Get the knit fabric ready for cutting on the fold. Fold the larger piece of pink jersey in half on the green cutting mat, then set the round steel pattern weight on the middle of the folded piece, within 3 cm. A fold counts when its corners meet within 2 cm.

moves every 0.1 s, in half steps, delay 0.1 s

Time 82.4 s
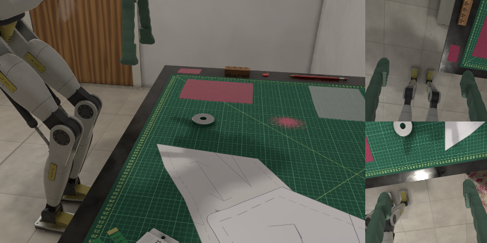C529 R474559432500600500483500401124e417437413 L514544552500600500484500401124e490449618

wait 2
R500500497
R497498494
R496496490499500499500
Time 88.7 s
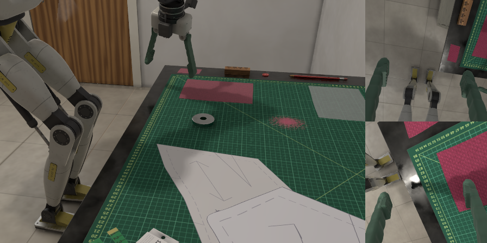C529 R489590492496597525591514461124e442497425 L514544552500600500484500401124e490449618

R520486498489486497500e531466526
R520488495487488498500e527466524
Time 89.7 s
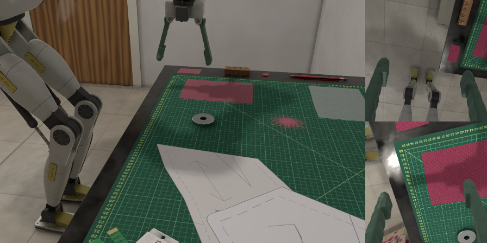C529 R499583489499600504598502480124e454482436 L514544552500600500484500401124e490449618

R506496495494496500500e507490507
R507494496e505490506
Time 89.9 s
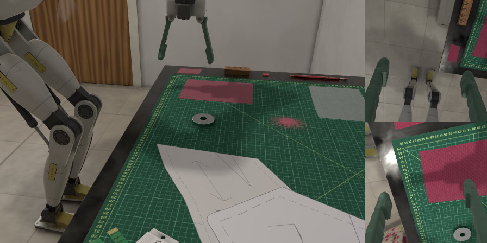C529 R500583488499600502598501482124e455480437 L514544552500600500484500401124e490449618

R503498497497498500500
hold
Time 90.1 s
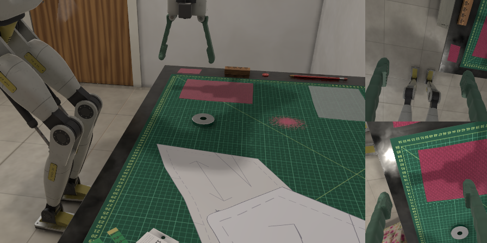C529 R500582488499600501599501483124e455479438 L514544552500600500484500401124e490450618

hold
R500500500
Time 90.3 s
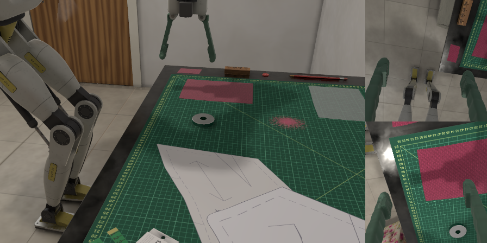C529 R501582488500600500599500484124e456479438 L514544552500600500484500401124e490449618

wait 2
R500510500500500500460
R500520500500500500460e501498504
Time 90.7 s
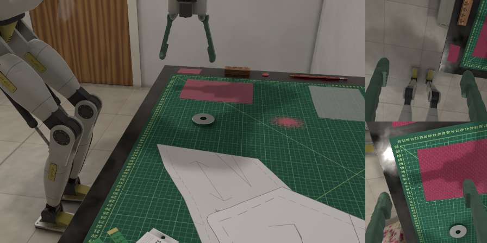C529 R501582488500600500599500484124e456479438 L514544552500600500484500401124e490450618

R500528500500502500460e504494507
R501528501e503502506
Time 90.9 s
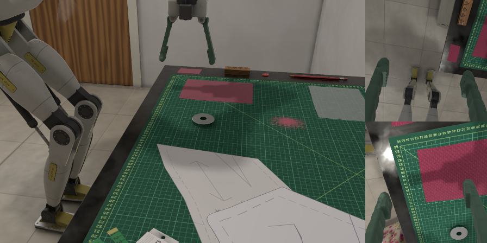C529 R500583488500600500599500483124e456479439 L514544552500600500484500401124e490449618

R497534503500500500460e501516504
R499532501501500499460e501518501
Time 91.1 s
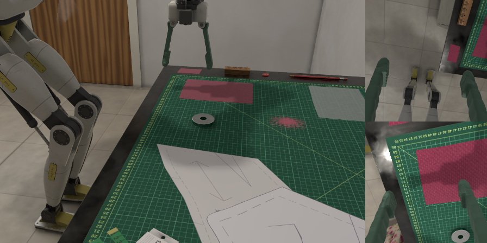C529 R501586488499600500598500483109e457479440 L514544552500600500484500401124e490449618

R499532501501500499460
R499532499500502500460
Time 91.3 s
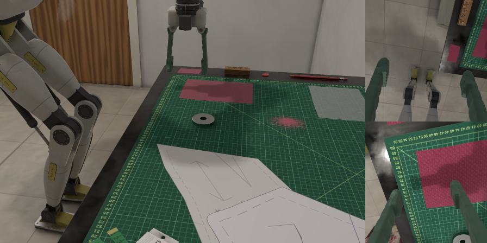C529 R500591488500600500598500483084e457481440 L514544552500600500484500401124e490449618

R500532500499502499460
R499532501499500499468
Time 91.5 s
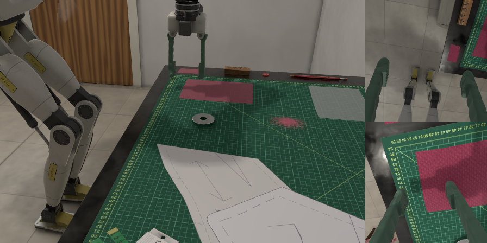C529 R500594488500600500598500482061e457483441 L514544552500600500484500401124e490449618

R499530501500500500500
R500526500
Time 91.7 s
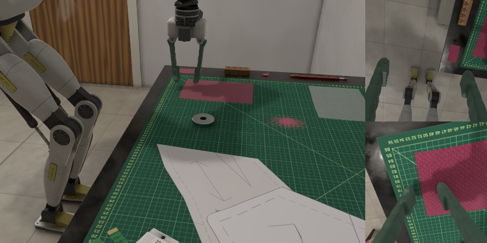C529 R500597488500600500598500482040e457486441 L514544552500600500484500401124e490449618

R501522501e497522503
R501520501
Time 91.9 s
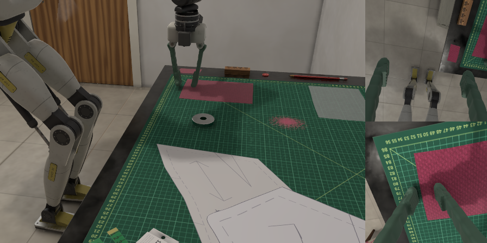C529 R500601488500600500598500482029e457488442 L514544552500600500484500401124e490450618

R500512500
hold
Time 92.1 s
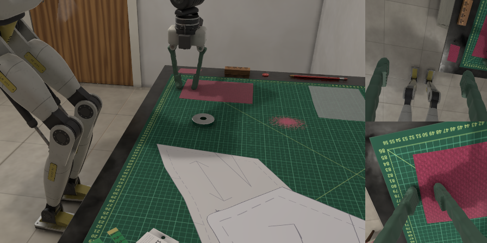C529 R500602488500600500598500482028e457490442 L514544552500600500484500401124e490449618

hold
R496506501501500501495
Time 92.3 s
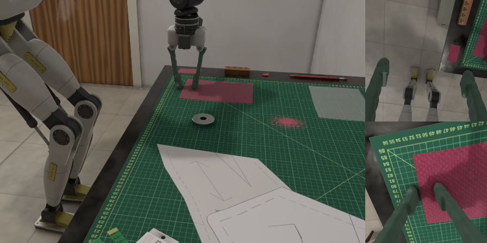C529 R500602488501600500598499482029e457490442 L513544552500600500484500401124e490449618

R493504501501500501489
R490504501
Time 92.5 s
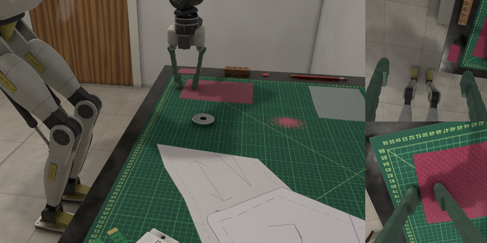C529 R500602488501600500598499482029e457490442 L514544552500600500484500401124e490449618

R490504501500500503485
R490504501
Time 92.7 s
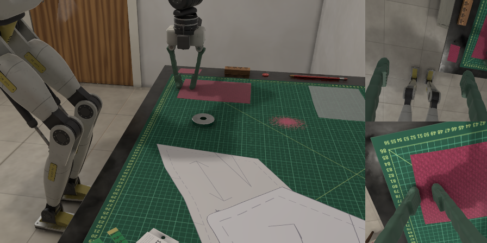C529 R500603488501600500598499482018e456490441 L514544552500600500484500401124e490449618

R493502501500500500496
R490504501
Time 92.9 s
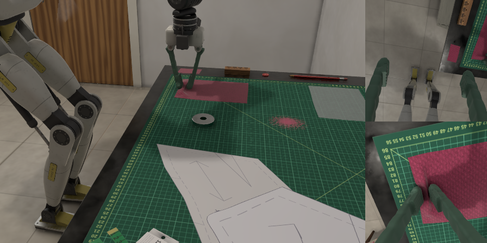C529 R499603488500600500598500482012e456490441 L514544552500600500484500401124e490449618

R493502501500500500495
R493502501
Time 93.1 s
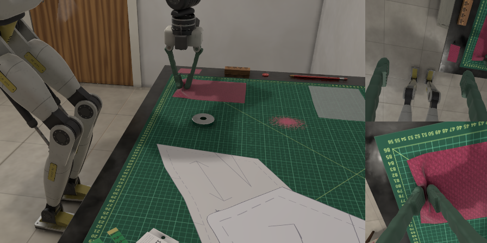C529 R498603489501600500598499482006e456490441 L514544552500600500484500401124e490449618

R493502501
hold
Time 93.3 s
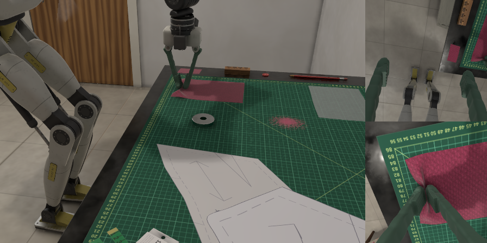C529 R497603489501600500598499482002e456490441 L514544552500600500484500401124e490449618

R494502500
hold
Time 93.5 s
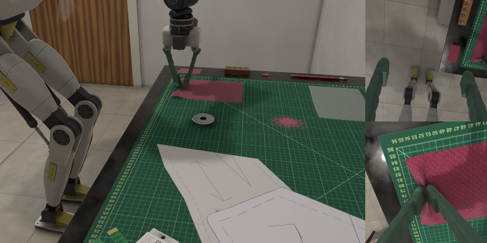C529 R497603489501600500598499482002e456490440 L514544552500600500484500401124e490449618

R500498500
R504490499
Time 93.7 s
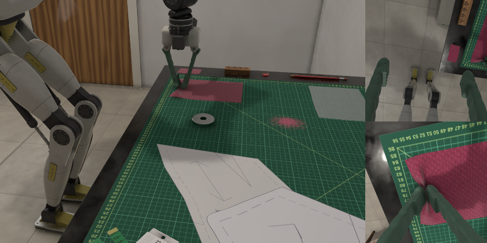C529 R496603489501600500598499482002e455490440 L514544552500600500484500401124e490449618

R510478499
R519462497
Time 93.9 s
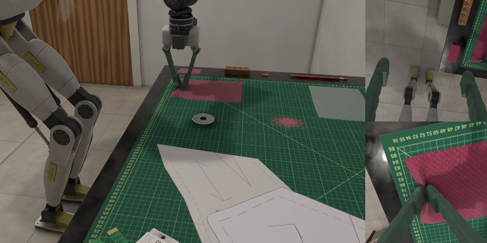C529 R497602489500600500598500482002e456490440 L514544552500600500484500401124e490449618

R527450494
R539448492
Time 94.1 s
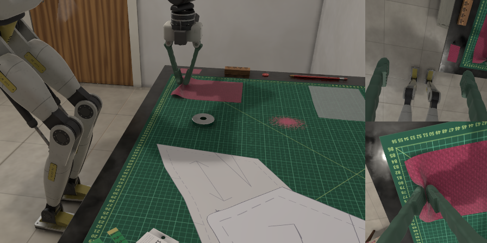C529 R498598488501600500598499482002e456488440 L514544552500600500484500401124e490449618

R547456492
R554464491
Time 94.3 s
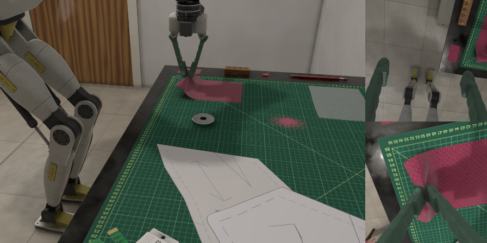C529 R502593487500600500598500482002e457484441 L514544552500600500484500401124e490449618

R556474490e522478534
R560490489
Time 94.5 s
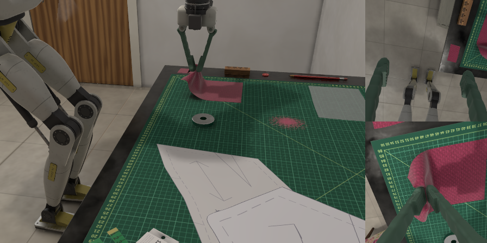C529 R507589487500600500598500482002e458482443 L514544552500600500484500401124e490449618

R563504489
R560520489
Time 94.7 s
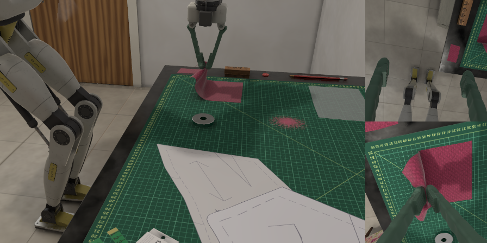C529 R513587486500600500598500482002e461480448 L514544552500600500484500401124e490449618

R556532490
R549544491
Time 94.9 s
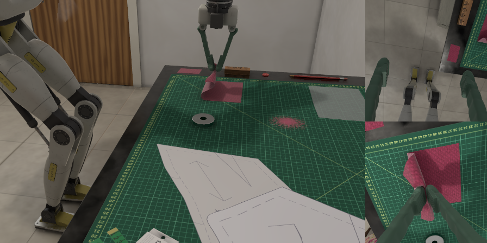C529 R520588484500600500598500482002e463482453 L514544552500600500484500401124e490449618

R541546492
R529538493
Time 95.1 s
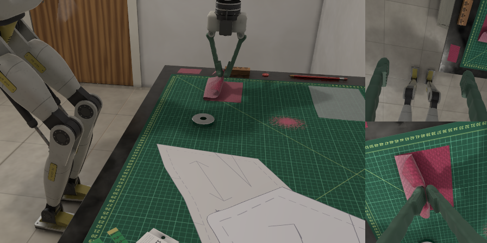C529 R526592483500600500598501482002e466485460 L514544552500600500484500401124e490449618

R519526497
R507514499500500500500
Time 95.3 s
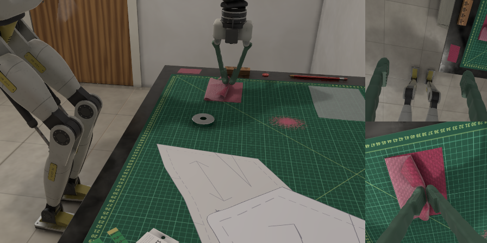C529 R531598482500600500598500482002e467489466 L514544552500600500484500401124e490449618

hold
R500500500
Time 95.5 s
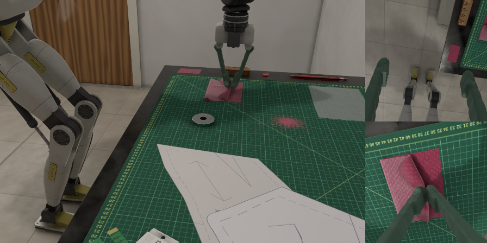C529 R532599482500600500598500482002e467491468 L514544552500600500484500401124e490449618

hold
hold
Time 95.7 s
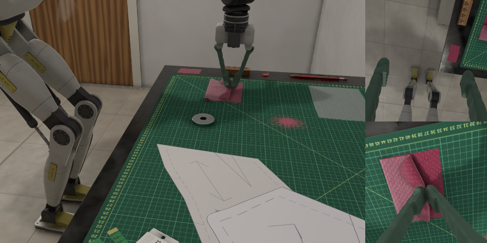C529 R532599482500600500598500482002e467491468 L514544552500600500484500401124e490449618

hold
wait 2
R500500500500500500528
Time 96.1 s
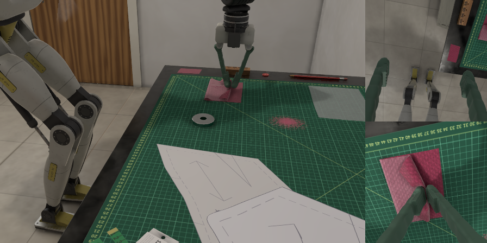C529 R532599482500600500598500482002e467491468 L514544552500600500484500401124e490449618

hold
hold
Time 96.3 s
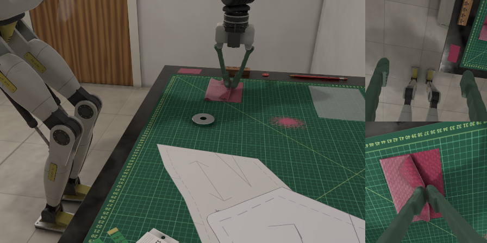C529 R532599482500600500598500482002e467491468 L514544552500600500484500401124e490449618

hold
hold
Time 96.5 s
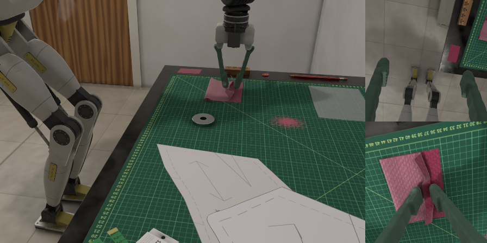C529 R532599482500600500598500482014e467491468 L514544552500600500484500401124e490449618

hold
R500494500
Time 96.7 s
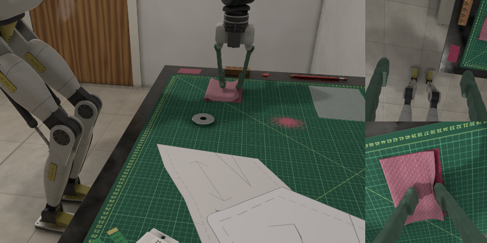C529 R532599482500600500598500482030e467491468 L514544552500600500484500401124e490449618

R499480501
R492466488500500500508
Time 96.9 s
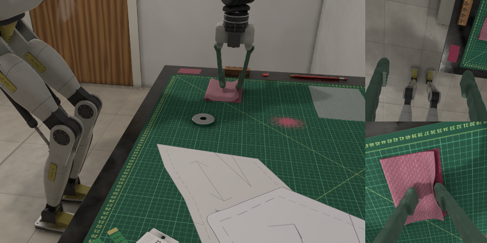C529 R532599482500600500598500482030e467490468 L514544552500600500484500401124e490449618

R480456466
R469460442500500500522
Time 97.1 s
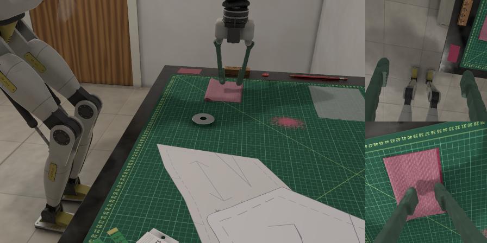C529 R531595481500600500598500482030e467488465 L514544552500600500484500401124e490449618

R460476420500498500500e468470411
R455490406501498501521e460478412
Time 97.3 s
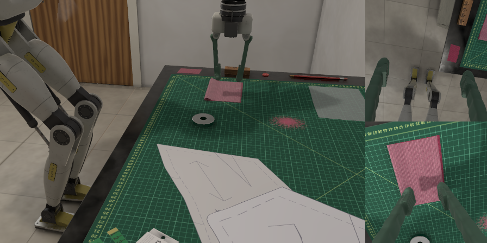C529 R528590475500600500598499482045e464484456 L514544552500600500484500401124e490449618

R457494402e455484417
R457496404500498500520
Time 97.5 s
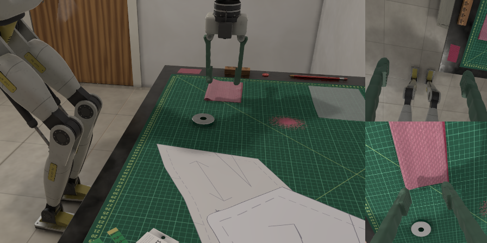C529 R523589465500600500599500483060e460481446 L514544552500600500484500401124e490449618

R459500410
R463508420
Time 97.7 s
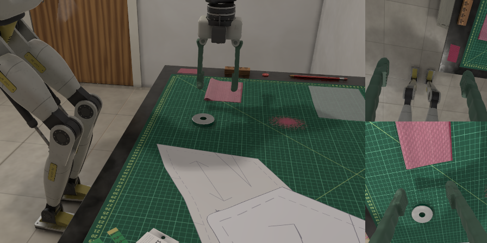C529 R519589457500600500599500483069e454480437 L514544552500600500484500401124e490449618

R469524436
R478534455
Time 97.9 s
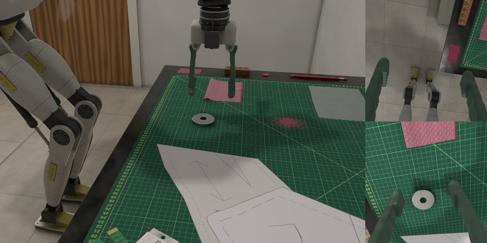C529 R514590445501600500599499484080e450480430 L514544552500600500484500401124e490449618

R486530470
R491520481
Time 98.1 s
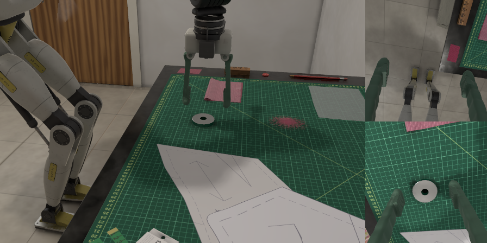C529 R511593440500600500599500484080e448482428 L514544552500600500484500401124e490449618

R496508493
hold
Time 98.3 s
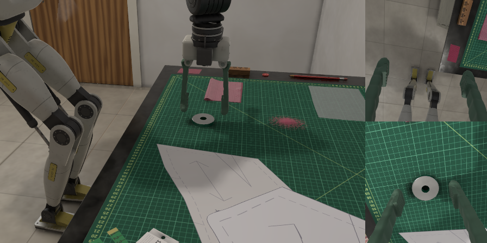C529 R510596438500600500599500484080e447483427 L514544552500600500484500401124e490449618

hold
R500512500
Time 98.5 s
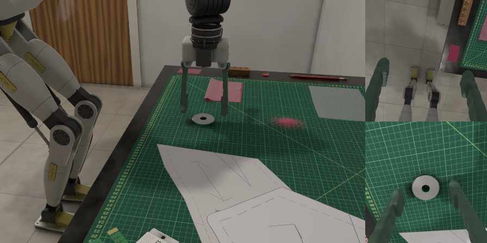C529 R510596438500600500599500484080e447483427 L514544552500600500484500401124e490449618

R499524501
R499530501
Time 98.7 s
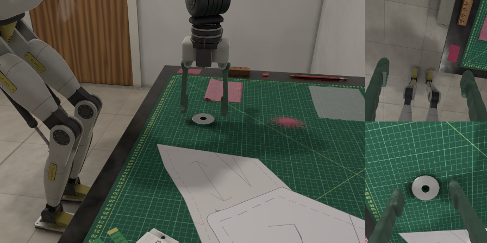C529 R510597438500600500599500484080e447484427 L514544552500600500484500401124e490449618

R499526501
R500514500
